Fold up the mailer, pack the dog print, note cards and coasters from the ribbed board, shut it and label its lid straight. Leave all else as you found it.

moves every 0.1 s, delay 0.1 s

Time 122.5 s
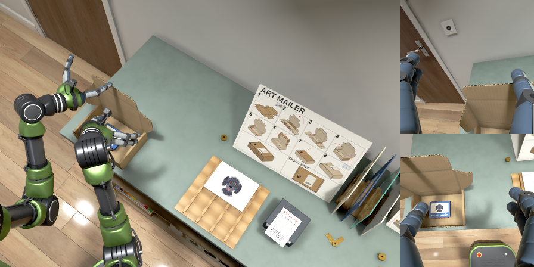C564 R440770384538574555584499445116t500433645i512566646m488566646e446796290 L411765435537516591580544460126t500575645i512426646m488426646e371809331

R560469470508501493500 L541489505517511514500
R561473470507501493500 L541490505517511514500
R562475470507500493500 L541492504517511514500
R562477470506500494500 L541494503517511514500
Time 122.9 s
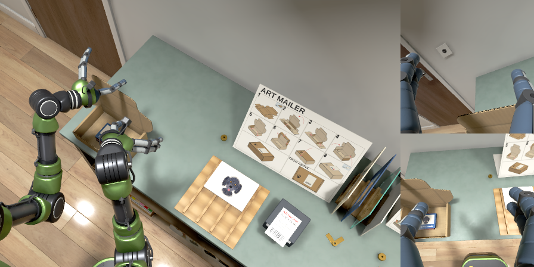C564 R457761376542567561583498445116t500433645i512566646m488566646e452797289 L423762437545507589569561461126t500575645i512426646m488426646e374808334

R563478469507500494500 L541495502517511514500
R563480468506500494500 L541496502517511514500
R563482467506500494500 L540497501517511514500
R563483466506500495500 L540498500517512514500
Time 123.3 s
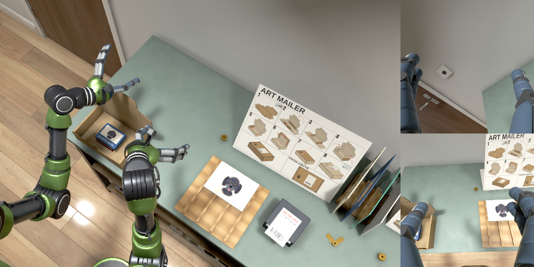C564 R480753366546559566583496445116t500433645i512566646m488566646e466799286 L439760439556497582551580468126t500575645i512426646m488426646e380805338

R562485464505500495500 L539500499517512514500
R561487462505500495500 L539500498517512514500
R561488460505500495500 L537502497516512514500
R560490458505501496500 L537503496516512515500
